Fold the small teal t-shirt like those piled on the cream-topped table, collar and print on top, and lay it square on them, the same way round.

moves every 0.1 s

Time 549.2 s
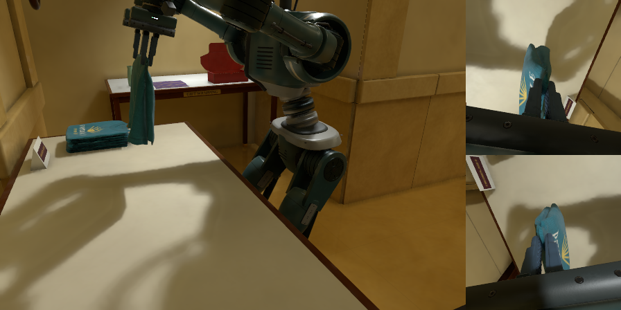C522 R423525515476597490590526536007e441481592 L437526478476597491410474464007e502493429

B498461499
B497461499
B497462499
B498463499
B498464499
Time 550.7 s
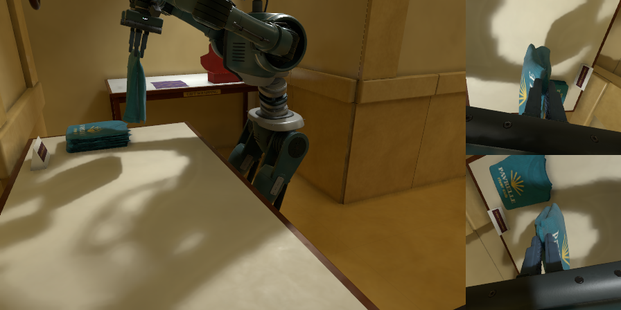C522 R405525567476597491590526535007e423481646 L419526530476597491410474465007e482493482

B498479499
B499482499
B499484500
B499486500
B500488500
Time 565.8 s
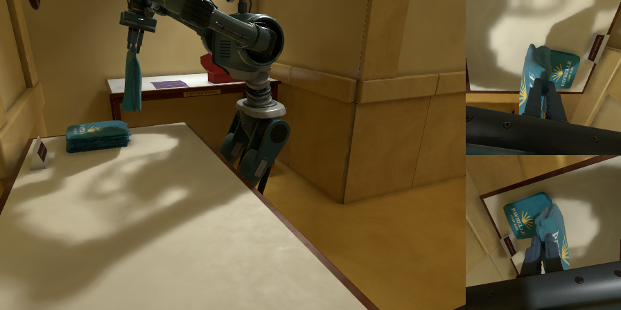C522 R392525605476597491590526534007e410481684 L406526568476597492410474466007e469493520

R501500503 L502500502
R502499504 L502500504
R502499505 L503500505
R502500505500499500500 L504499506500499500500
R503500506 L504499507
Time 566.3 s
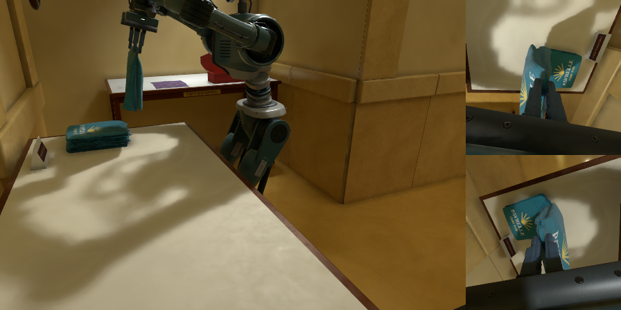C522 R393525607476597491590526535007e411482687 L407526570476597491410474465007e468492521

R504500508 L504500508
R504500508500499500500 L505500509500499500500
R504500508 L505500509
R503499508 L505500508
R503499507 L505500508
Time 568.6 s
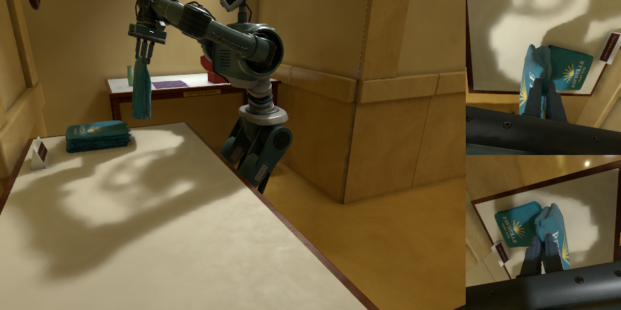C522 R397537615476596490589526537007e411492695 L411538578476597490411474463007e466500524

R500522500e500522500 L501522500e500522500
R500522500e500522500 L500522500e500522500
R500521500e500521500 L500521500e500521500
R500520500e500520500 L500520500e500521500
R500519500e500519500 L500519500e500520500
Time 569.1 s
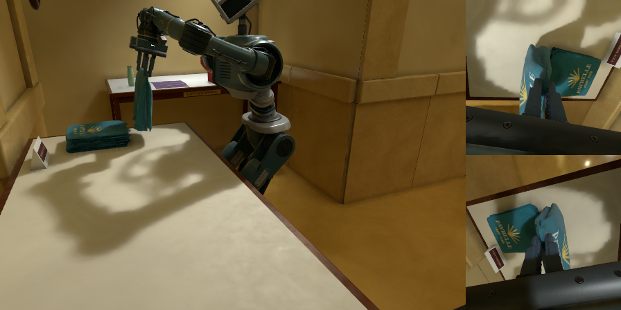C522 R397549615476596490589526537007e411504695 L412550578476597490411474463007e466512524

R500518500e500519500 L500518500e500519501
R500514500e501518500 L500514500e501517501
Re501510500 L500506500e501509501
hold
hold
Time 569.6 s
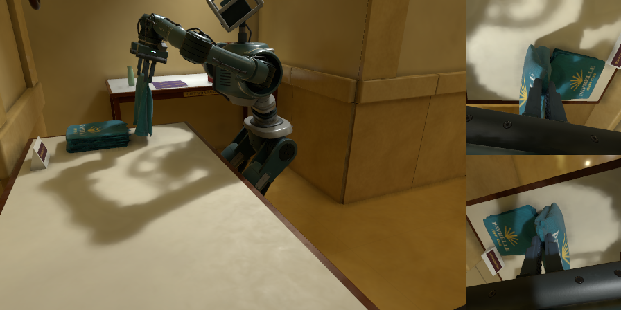C522 R397553615476596490589526537007e412511695 L412554578476596490411474463007e466519524

hold
hold
R500501500
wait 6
R499500500 L499500500
R498500499 L498500499
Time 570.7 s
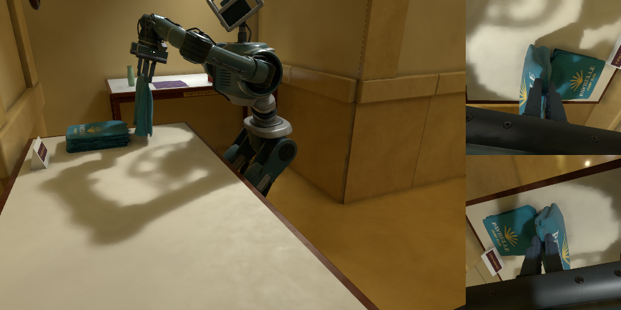C522 R396554615476596490589526537007e412511695 L411554578476597490411474463007e466519524

R496500499 L496500498
R495500498 L495500497
R493501497500500501500 L494501497500500501500
R492501497 L492501497
R490500496499500501500 L490500496499500501500
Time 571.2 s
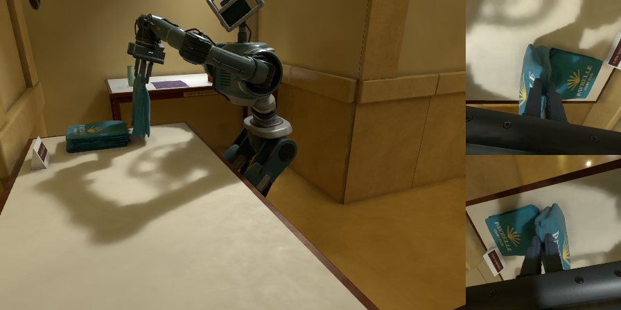C522 R393554613475596490589527537007e411511693 L408555577475596490411473463007e466519524

R489500496 L489501496499500501500
R487501495499500502500 L488501495499500502500
R486501494 L486501494
R485502494499500502500 L485502494499500502500
R484502494499500503500e499499494 L484502493499500503500
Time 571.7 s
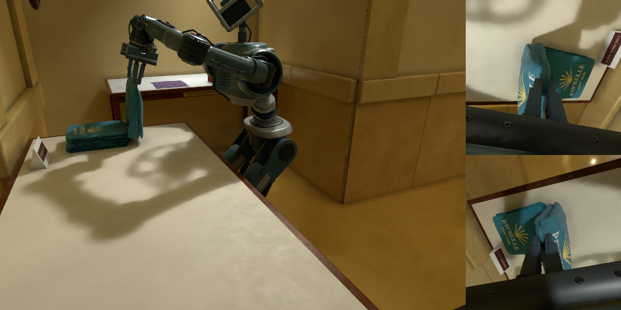C522 R386555610473595488588530537007e410513691 L401555574472595488412470463007e464520526

R483502493499500503500 L483502493499500503500
R483502492499501503500 L483502493499500503500
R482503493499500503500 L482503493499500503500
R482503493499500503500 L482503493499500503500
R483505493498500504500 L483505493499500503500
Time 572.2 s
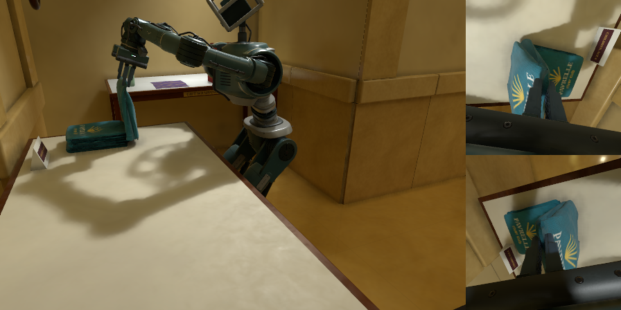C522 R377556606468594487587535536007e409514687 L391557570468594487414465464007e462522527

R483506493498500504500 L483506493498500504500
R483507494498500504500 L483507493498500504500
R483508494499500504500 L483507493498500504500
R483508494499500504500 L483508493499500504500e498502502
R484509493498500504500e499503495 L484510494499500504500
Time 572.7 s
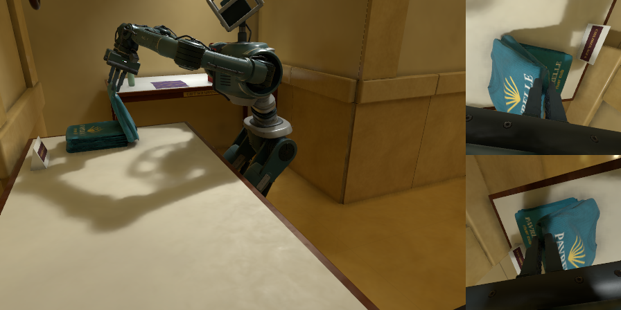C522 R367560602461591484584542535007e407517684 L382561566461591484416458465007e460524528

R484510493498500504500 L484509494498500504500
R484509494498500504500 L485510494498501504500
R484510494498500504500 L484509494499500504500
R485510494499500504500 L485510494499500504500
R485510494499500504500 L485511494498500504500
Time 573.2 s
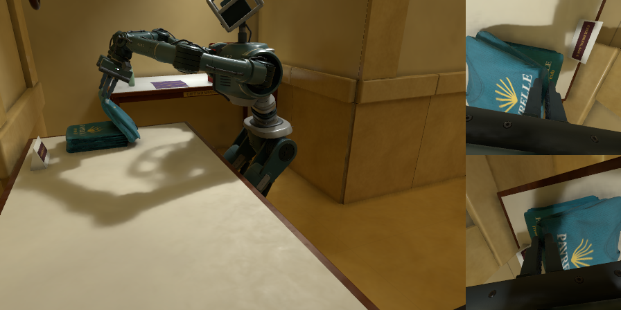C522 R358566599455587481581549534007e406520681 L373566562455587482419451466007e459528529

R485511494499500504500 L485511494498500503500
R485512495499500503500 L485511494499500503500
R485512494498500503500 L485512494499500504500
R486512494498500504500 L486512494499500504500
R486512495499500504500 L486513495499500503500
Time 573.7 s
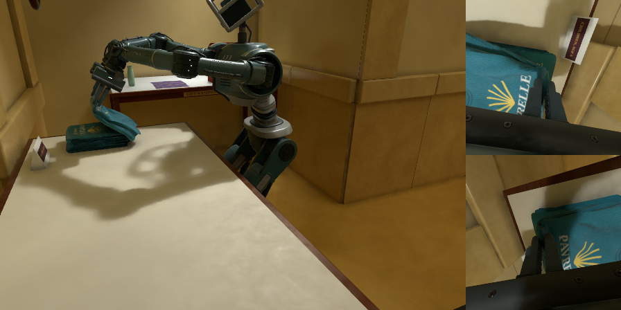C522 R350572595450584479577554532007e404525677 L365573559450584479423446468007e456533531

R486513495499500503500e498506493 L486513494499500503500
R486513494498500503500e498505492 L486513495499500503500
R487513494498500503500 L487513495498500503500
R487514495499500503500 L487513494498500504500
R487513495499500504500 L487514494499500504500
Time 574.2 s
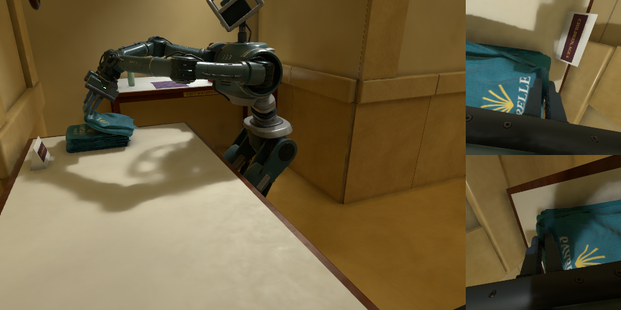C522 R343579592446581477575559531007e403529673 L358580556445580477426441469007e454537534

R487513495499500504500 L487514495499500503500
R487513495499500503500 L487513496499500503500
R488513496499500502500 L488512496499500503500
R490512496499500503500 L489512496499500503500
R491511496499500503500 L491512496499500502500
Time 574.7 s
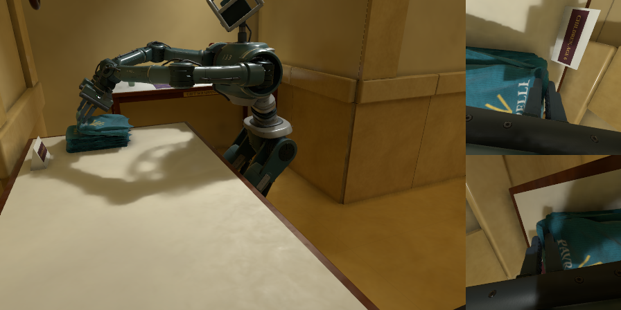C522 R336587590441577476571563530007e402535669 L351588553441577476429436470007e452542537

R491510496499500502500 L492510496499500502500
R492509497499500502500 L492509497499500502500
R494508497499500502500 L493508498499500502500
R495507498 L494506498
R495506498500500501500 L496506497500500501500
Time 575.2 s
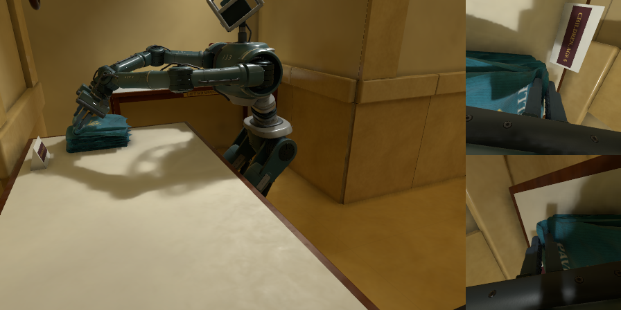C522 R332592588439575475569566529007e402538666 L347592551439575474431434471007e451546539

R496504499499500501500 L497505498500500501500
R497503499499500501500 L497504499e499499502
R498503500500500501500 L498503500
hold
hold
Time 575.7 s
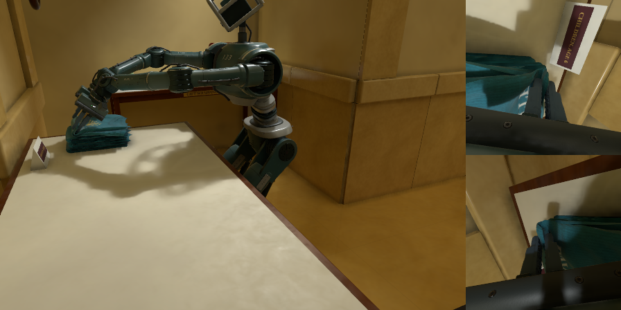C522 R331593587438574474568567529007e402540666 L346594551438575474431433471007e450546540

R499501500
hold
hold
hold
L499501500
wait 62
R499499500500500500535 L499500499500500501535
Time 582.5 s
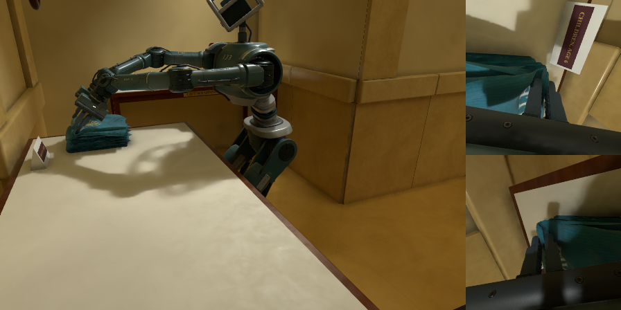C522 R331593587438574474568567529007e402540666 L346594551438574474431433471007e450546541

R498498499 L498499499
R496497498 L496497499
R496496498500500501500 L495495499
R496495498 L496495498499500501500
R496495498499500501500 L496496498
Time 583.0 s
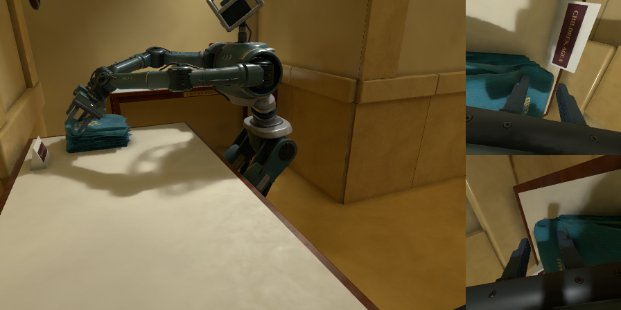C522 R329591586437574474568568529042e402540664 L344592550437573474432432472042e450546542

R497496498 L497497499
R497497499 L498497499
L499498500
hold
hold
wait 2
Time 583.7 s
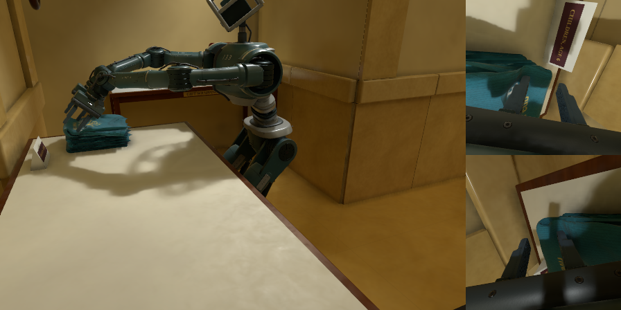C522 R328590586437573474568568528042e403539663 L343591550437573474432432472042e449545543

R500497500 L500497500
R500493501 L500494500
R501488501 L501489500
R502484501e501488502 L502484500
R504480502 L504480502
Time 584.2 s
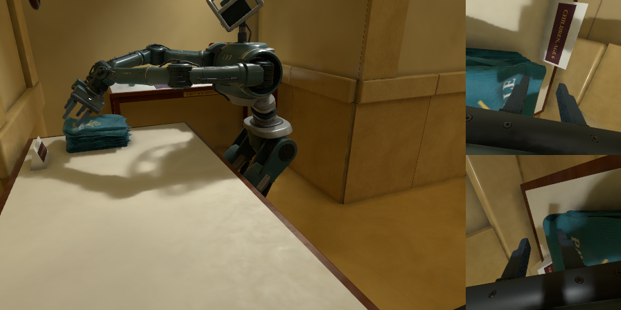C522 R329585586437573473568568528042e403536664 L343586550437573474432432472042e450543542

R507478503 L507478503
R511478504501500498500 L511477504501500498500
R516478506502500495500 L516478506502500495500
R521481509503500493500 L521480508503500493500
R524482510503500491500 L524482509503500492500e505483493
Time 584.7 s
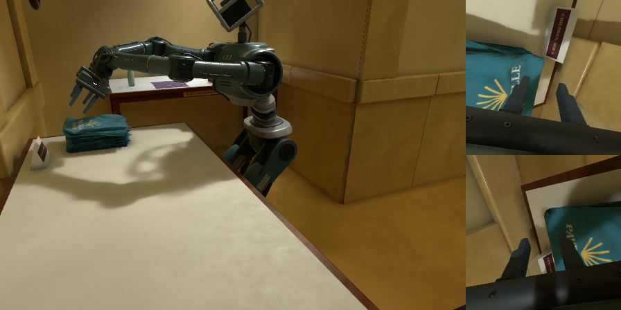C522 R337572590443579476572562530042e403529669 L352573553443579476428438469042e452536538

R525484510504501491500 L525484510503500491500
R525487510504501491500 L525487510504500490500
R525490510504500490500 L525490510504500490500
R525490510504500489500e503490506 L526490510504500490500
R525491510504500490500e503489504 L525492510504500490500
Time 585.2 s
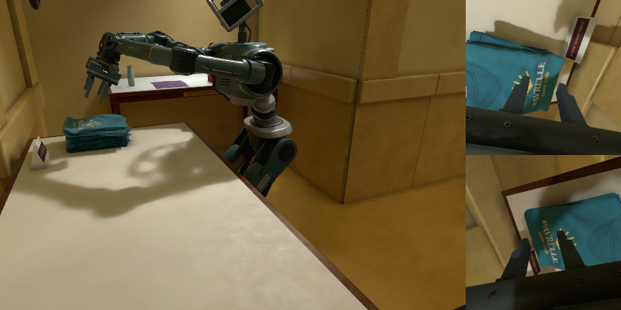C522 R351566596458589482582545534042e405523673 L366567559458589483418455466042e455530535

R524493510504500490500e503491504 L524493509504500490500
R520496508504500491500 L520495508503500491500
R516497506503500493500 L516497507503500492500
R512499504502500495500 L512499505502500494500
R507500503501500496500 L508500503501500497500
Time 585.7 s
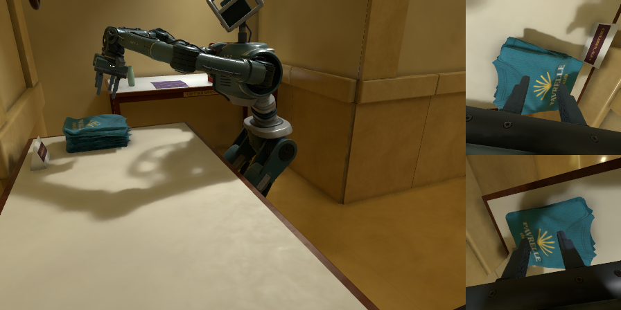C522 R360564599470595488587532537042e406520675 L375565563471595488412468464042e455528535

R504500502
L501500500
R500500500
hold
hold
R499502502 L501502498
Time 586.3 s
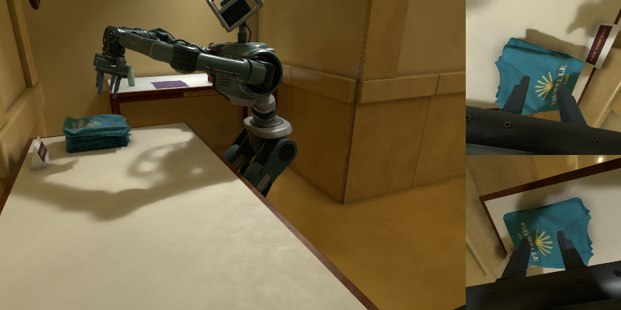C522 R361564600471595488588531537042e406520675 L376565563471595488412469464042e456528534

R498505504 L502504495
R497509508 L504508491
R497512511 L505512487
R496516514 L507517484e508506484
R495520515 L508520483e509508483
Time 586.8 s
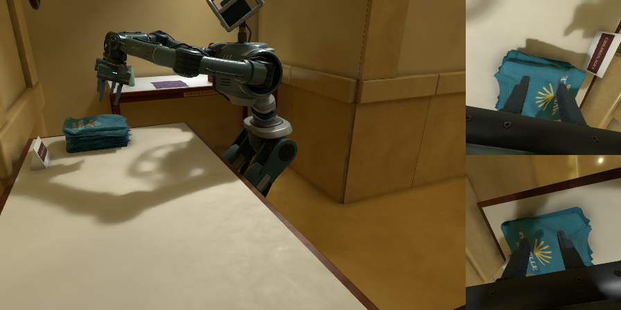C522 R359570605471595488588531537042e405523680 L379571557471595488412468464042e459530528

R495523514 L508523484e510510483
R496524512 L507524487
R498524510 L505525489
R498525510 L505527491
R499526508 L504528493
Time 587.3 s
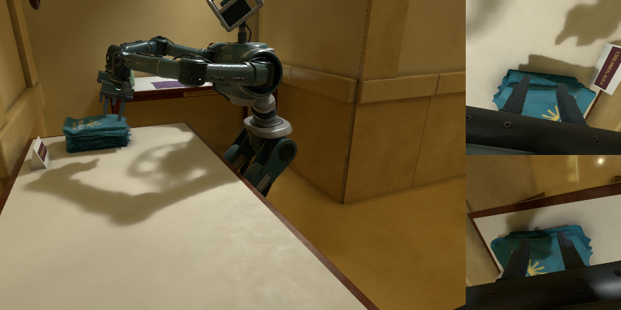C522 R357584612471595488588531537042e404529687 L382585550471595488412469464042e463537521

R499527506e499508505 L504529495
R500528504 L503529497
R500526502 L502528499
R501522500 L500524501501500499500
R501517499 L499519501
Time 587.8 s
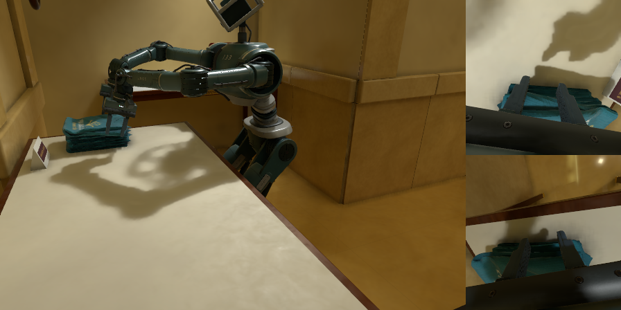C522 R357596613471595488588531536042e403534688 L383599549472595488412469463042e464545519

R501512498 L499513501500500500500
R500508499 L500508502
hold
R500501500 L500501500
hold
L500500500
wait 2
L500499500
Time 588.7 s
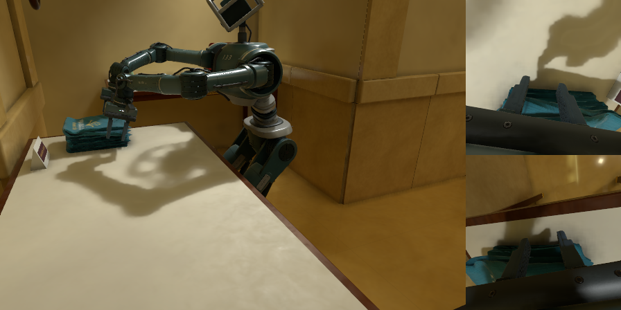C522 R357600612471595488588531537042e402536687 L383603550472595488412469463042e464547519

hold
L500499501
Le499496500
hold
hold
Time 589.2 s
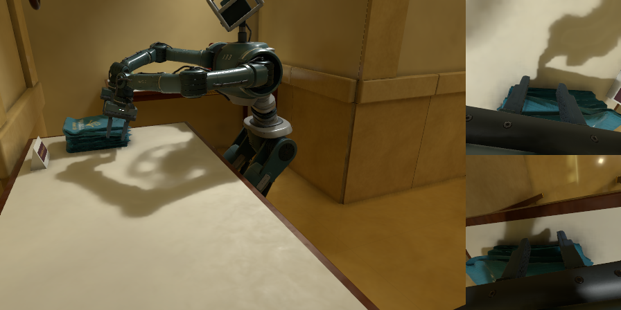C522 R357600612471595488588531537042e402536687 L383603550471595488412469463042e464546520

R501501499
R501500498 L500501501
R501500497 L499500503
R501500497 L498500504
R501500496 L498500505
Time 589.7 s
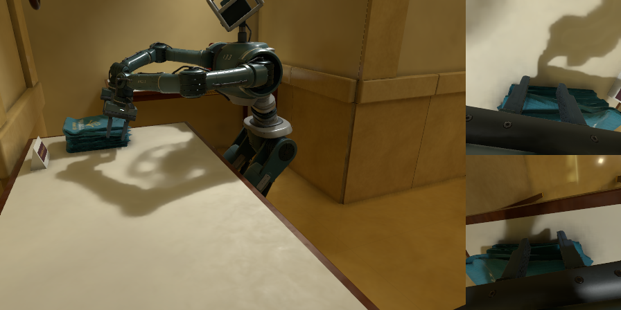C522 R358600611471595488588531537042e402536687 L382603551472595488412469463042e463546520

R502500496 L498500505
R502500496 L498499506
R501499496 L497498506
R501498496 L497497506
R501498497 L498495505
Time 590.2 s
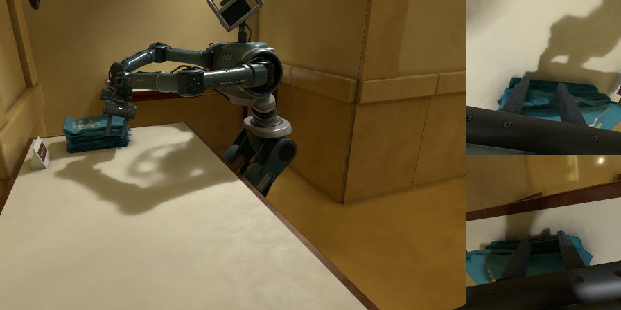C522 R359600609471595488588531537042e402536685 L381602555472595488412469463042e461546523

R501497497 L498495505
R501497497 L498495505
R501497497 L498495505
R501497498 L498495505
R502497497 L498495505
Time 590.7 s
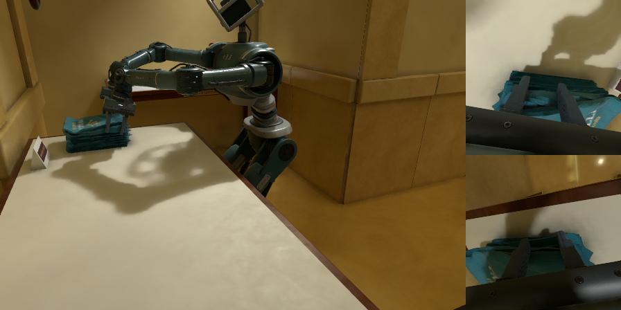C522 R359598608471595488588531537042e402536684 L380599557472595488412469463042e460544524

L498496505
R502498497 L499497504
R501498497 L499499503
hold
L499499502501500501497
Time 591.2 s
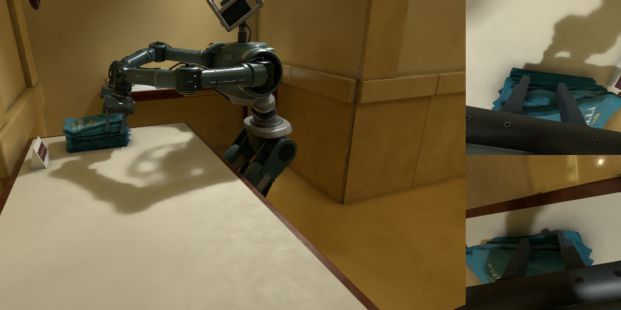C522 R359598608471595488588531537042e402535683 L380598557472595488412469464042e459544525

L499499502501500501490
hold
L500500500500500500509
hold
hold
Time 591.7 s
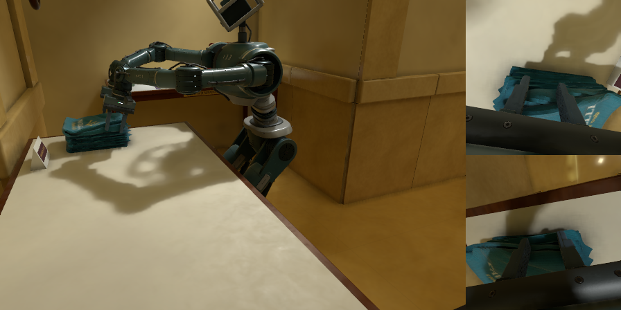C522 R359598607471595488588531537042e402535683 L380598558471595488412469463041e459544525

L500501500
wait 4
R500502500
hold
hold
hold
R499501500500500500540 L500500500500500500540
R499500501500500500540 L500500499500500500540
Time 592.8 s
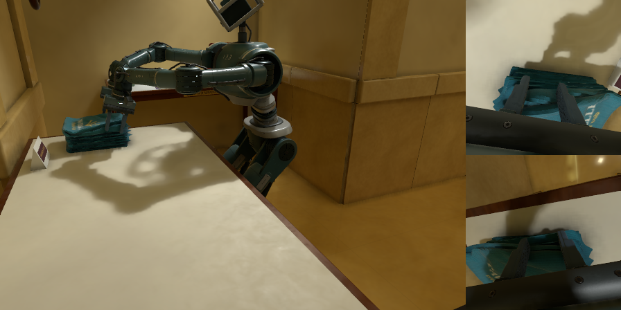C522 R359598607471595488588531537049e402535683 L380598558471595488412469464046e459544525

R500500501500500500540 L500500499500500500540
R500501500501500500540 L501501500500500500540
R500501500500500500538 L501502500500500499540
R500501499500500500500 L501503500500500499532
R500502500
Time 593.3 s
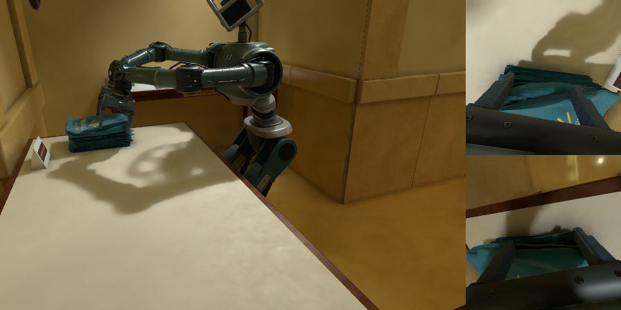C522 R359597607471595488588531537094e402535683 L380597558472595488412469463091e459544525

hold
hold
hold
L500504499
R499500500
R499500502 L501503497
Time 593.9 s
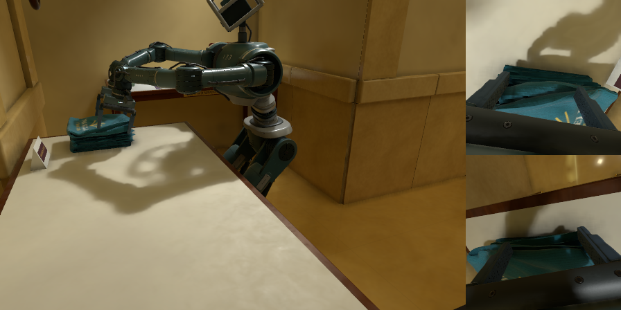C522 R359598608472595488588531537100e402535683 L380597558472595489412470463100e459544525

R498500503 L502503495
R498499504 L503503492
R498499504 L503504490
R497498506 L504503488
R496495508 L505501486
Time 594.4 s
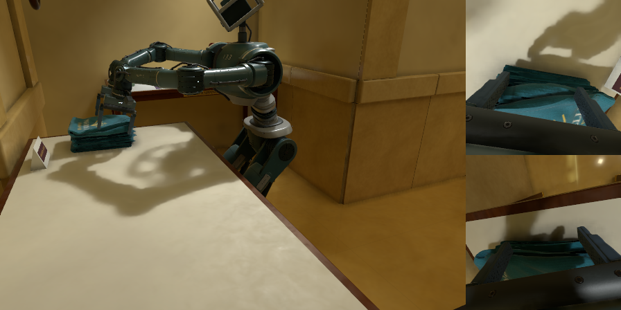C522 R358597610471595488588531537100e402535686 L381597555472595489412470463100e461544522

R497492507e502493506 L505497486
R499489504 L503492490
R500484502 L502484496
R500477501 L501476500e500485501
R501471499 L500471501
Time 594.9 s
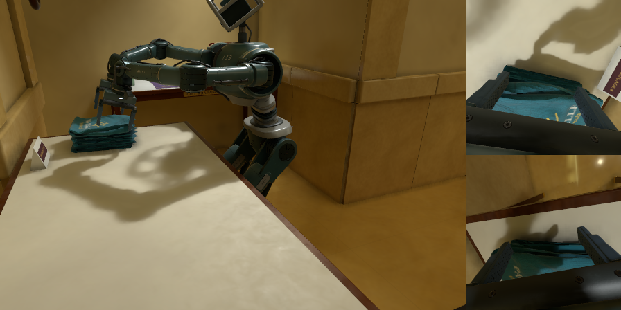C522 R357590612471595488588531537100e403531688 L383590551472595488412469463101e463540520

R502469498 L501469502
R503469496 L500469504
R505470493e503484494 L499469508
R506473491 L498472512
R507475490 L497475514
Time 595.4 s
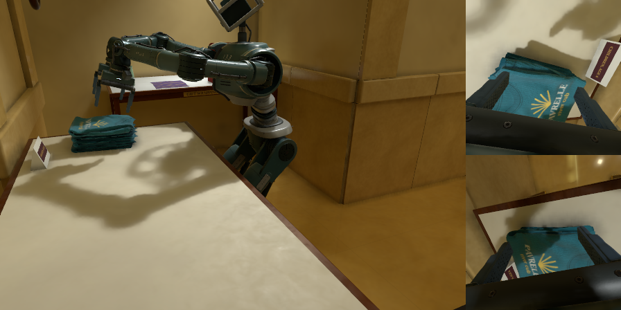C522 R360573610471595488588531537100e405524685 L383573554472595489412469463101e462532523

R506480490 L497480513
R505483491 L497483512
R505487492 L497487510
R503491495 L498492507
R501495497 L499496504
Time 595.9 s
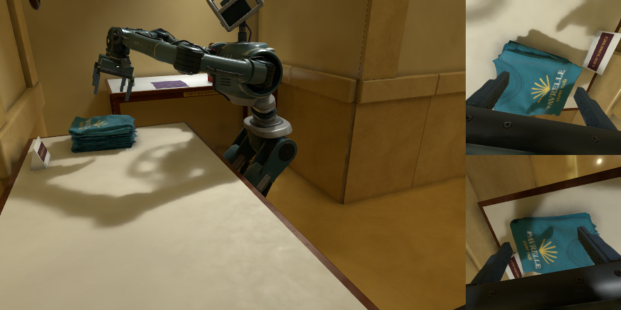C522 R363564605471595488588531537100e406520681 L381565560472595488412469463101e459528528

hold
L500499500
hold
hold
R503500502500500500510 L503500500500500500510
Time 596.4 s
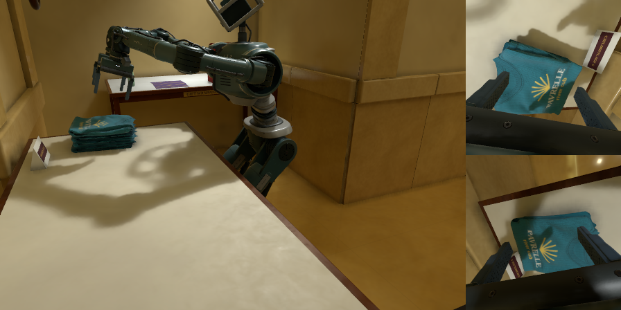C522 R363564605471595488588531537100e406520681 L381564561472595488412469463101e459528529

R506499504 L507500501
R511498506499500501500 L512498503499500501500
R515498508 L517497504e509495490
R520497511500500501500e505493517 L523497505500500501500e512494487
R523496513500501501500 L527497505500500501500
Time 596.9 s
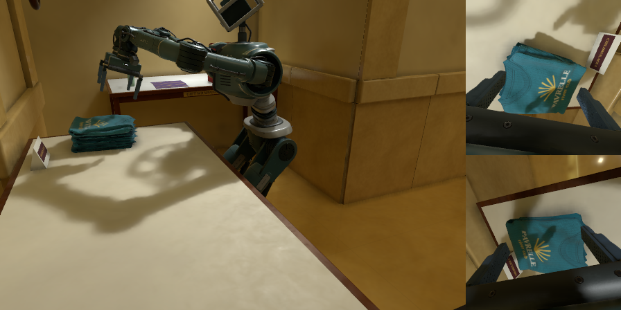C522 R370563609470595487587533537110e407518688 L389563562470595488413468464110e463526524

R524496514499500501500 L528496505499500501500
R525496514499500501500 L527496506499500501500
R525496514500500501500 L527496506500500501500
R524496514500500501500 L528496506500500501500
R524496514499500501500 L528497506499500501500
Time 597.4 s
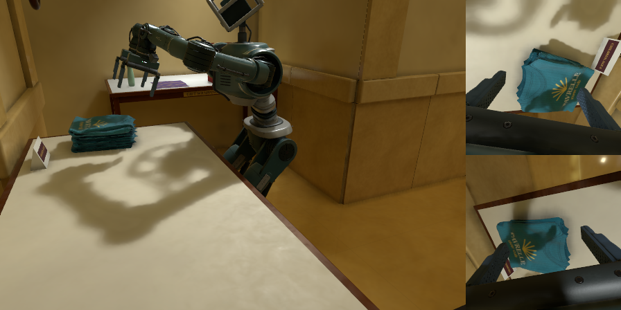C522 R383561617467593486586536536110e410517699 L404561566467594487414465464110e470525517

R524496513e508495516 L527497506499500501500
R521497512500500501500 L524496505500500501500
R517498509 L519497503500500501500
R512498507 L513499503e506495497
R508499505500500500500 L508499502
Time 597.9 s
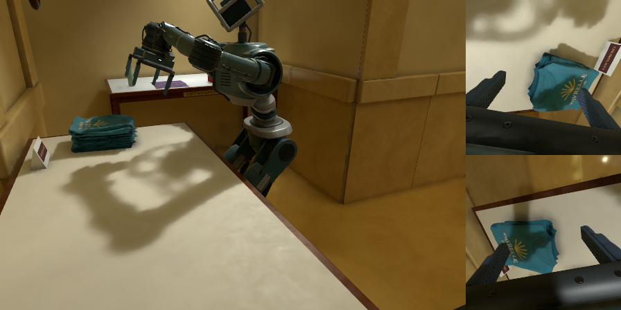C522 R393559623465593486586537536110e413516706 L416560568465593486414462464110e474523514

L504499501
hold
hold
R500500500
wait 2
R500499500
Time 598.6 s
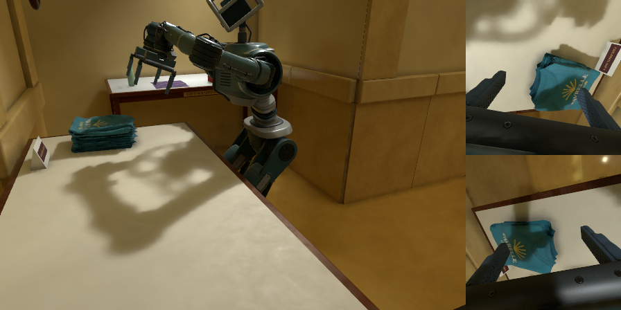C522 R394559624465593486585538536110e413516706 L417559569465593486414463464110e475522514

hold
hold
hold
hold
hold
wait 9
